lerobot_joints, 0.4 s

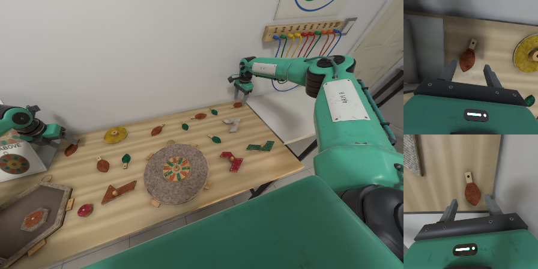R joints 99 43 -121 54 -69 74 -93, 735 -489 851, 0 1 -100, 99 15 0, 66. L joints 89 59 -97 85 86 -69 -158, 684 439 857, 24 -3 -97, -9 -100 1, 66. Torso joints 555. Base. Camera 130 -25 1343, 62 -22 -75, -33 -94 0
{"right_j1.pos": 99.4, "right_j2.pos": 42.9, "right_j3.pos": -121.3, "right_j4.pos": 53.7, "right_j5.pos": -68.6, "right_j6.pos": 74.3, "right_j7.pos": -93.0, "right_grip.pos": 60, "left_j1.pos": 89.5, "left_j2.pos": 59.4, "left_j3.pos": -97.1, "left_j4.pos": 84.8, "left_j5.pos": 85.6, "left_j6.pos": -69.3, "left_j7.pos": -158.5, "left_grip.pos": 60, "t1.pos": 555.2, "forward.pos": 0.0, "left.pos": 0.0, "turn_left.pos": 0.0}

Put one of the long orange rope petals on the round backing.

{"right_j1.pos": 99.5, "right_j2.pos": 43.1, "right_j3.pos": -121.4, "right_j4.pos": 54.0, "right_j5.pos": -68.7, "right_j6.pos": 74.3, "right_j7.pos": -92.8, "right_grip.pos": 60, "left_j1.pos": 88.7, "left_j2.pos": 59.5, "left_j3.pos": -97.2, "left_j4.pos": 84.7, "left_j5.pos": 85.2, "left_j6.pos": -68.3, "left_j7.pos": -158.8, "left_grip.pos": 60, "t1.pos": 555.2, "forward.pos": 0.0, "left.pos": 0.0, "turn_left.pos": 0.0}
